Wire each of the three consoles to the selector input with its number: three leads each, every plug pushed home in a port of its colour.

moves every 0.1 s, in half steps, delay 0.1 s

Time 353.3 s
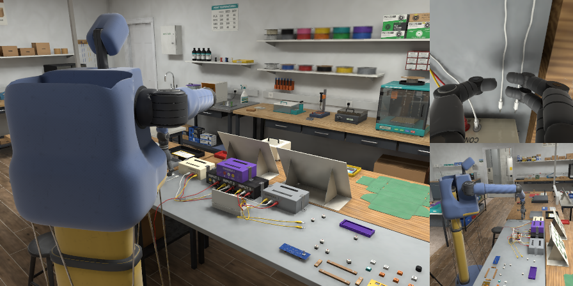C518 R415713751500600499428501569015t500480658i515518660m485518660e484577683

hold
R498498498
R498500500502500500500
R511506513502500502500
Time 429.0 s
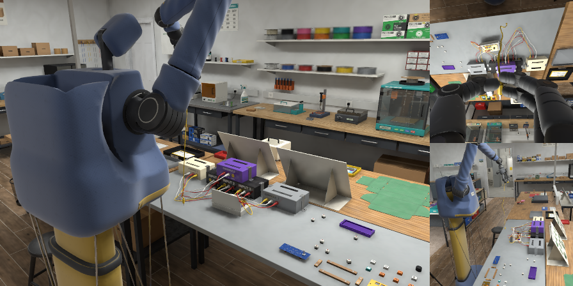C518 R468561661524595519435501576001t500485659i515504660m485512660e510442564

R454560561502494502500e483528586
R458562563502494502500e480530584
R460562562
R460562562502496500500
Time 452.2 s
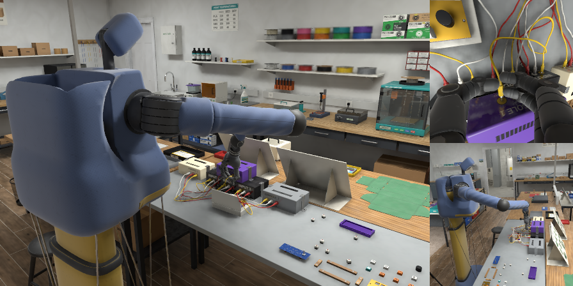C518 R515698700481595525437469571002t500485659i515506660m485514661e576586585

hold
R500496502t500505497i500496498m500495497
Rt500510495i500493496m500491496
R500496504t500515491i500489493m500487493
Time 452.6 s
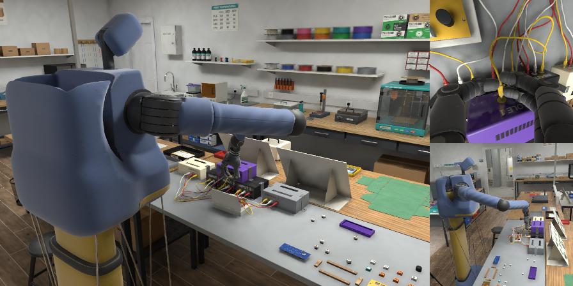C518 R515698701482595525437469571001t500486658i515504659m485513660e576586585

R501496506t500516490i500488493m500485492
R505496508t500516490i500488493
R509498509m500485492
R509498509
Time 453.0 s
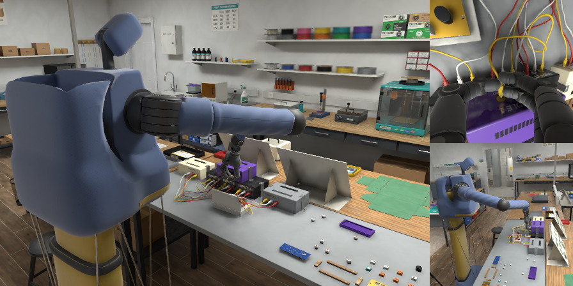C518 R516698702481595525437469571000t500487658i515503659m485513660e576586585

R509496511
R509496511
hold
R502496502t500516490i500488493
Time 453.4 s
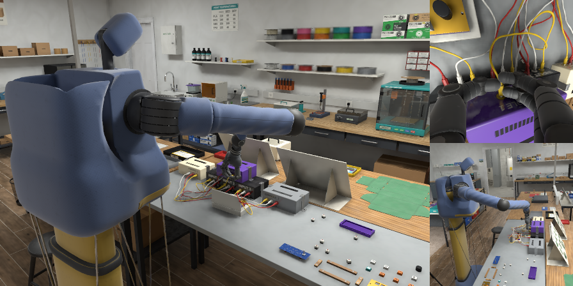C518 R517698703482595525437469571000t500487658i515503659m485513660e575586586

R498496500
R498496498
R496496496
Rm500484491
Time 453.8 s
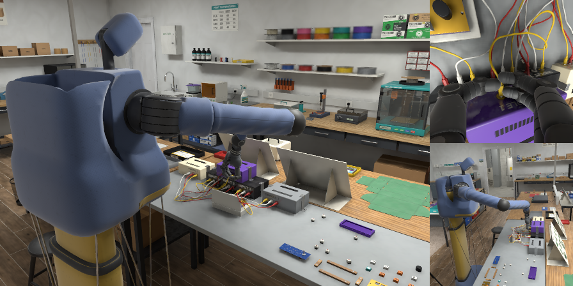C518 R517698702482595525437469571000t500487658i515503659m485513660e576586585

Rt500517489i500487492
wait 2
Rt500515490i500490493m500486492
Rt500506495i500499497m500493496
Rt500497500i500510500m500502499
Rt500493501i500514501m500505500
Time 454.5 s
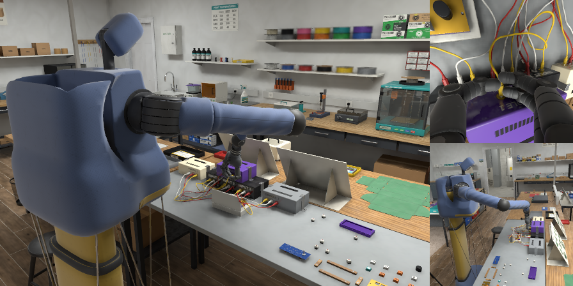C518 R517698702482595525437469571000t500487658i515505659m485513661e576586585

Rt500493501i500514501
Ri500508501m500504500
Rt500499500i500503500m500501500
hold
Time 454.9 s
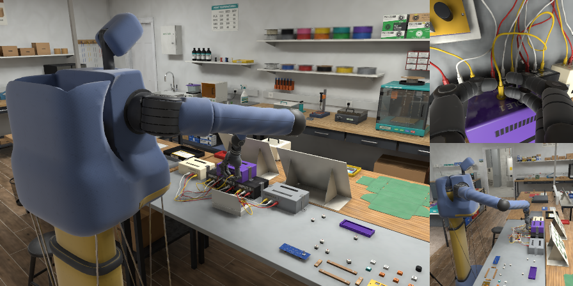C518 R517698702482595525437469571016t500480659i515519660m485518660e576586585

R496490496i500499500
R495474486498498498500
R481462476489498491500e492466525
R461456468474500483500e467442574
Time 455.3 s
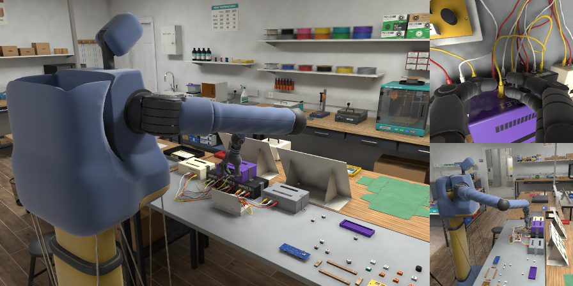C518 R516694699484596522436473572015t500481659i515518660m485518660e576583587

R448460467468500477500e446430604
R453466473468498477500e436426607
R468476479476500482500e448442582
R487486489487500491500e474472543
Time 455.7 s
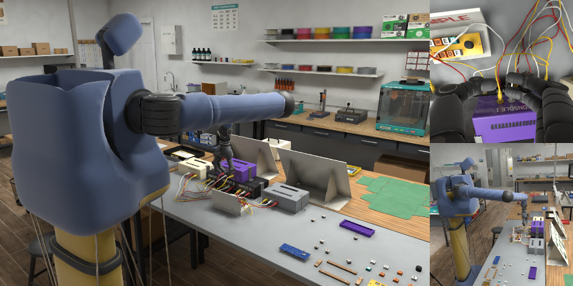C518 R507687693499600502434497575014t500481659i515518660m485518660e565568605

R497496494
hold
hold
R494498501500500498500
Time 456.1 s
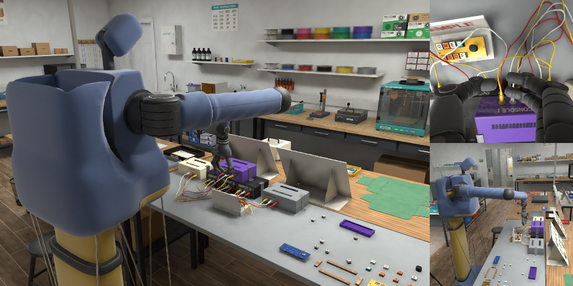C518 R508687692499600500433499574014t500481659i515518660m485518660e564567607

R494494501t500496500i500504500m500504500
R492478501502500498500t500487501i500513500m500513500
R492456497506498495500t500486500i500514500m500514500
R485432493511494487500i500511500e494414505
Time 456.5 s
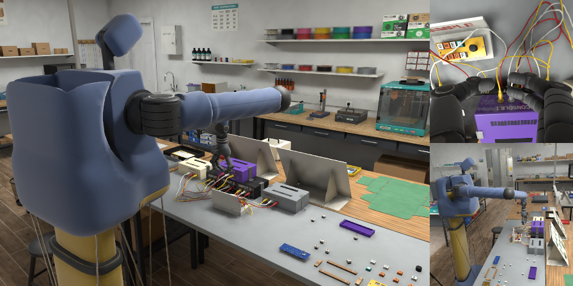C518 R507682692502600502433499574034t500471659i515527660m485527660e565564606

R479414490518490480500e490396505
R473402491522488476500e496418496
R473410489524488476500e495434494
R479428492520492480500e486428501
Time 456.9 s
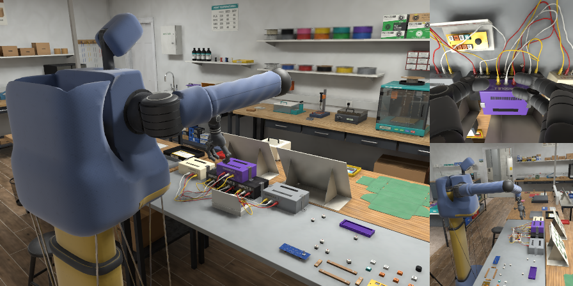C518 R503663690517597519427499568044t500466659i515532660m485532660e563543606

R483454494513494487500e479428506
R490476499505496493500e486454503
R496490500
R498498498
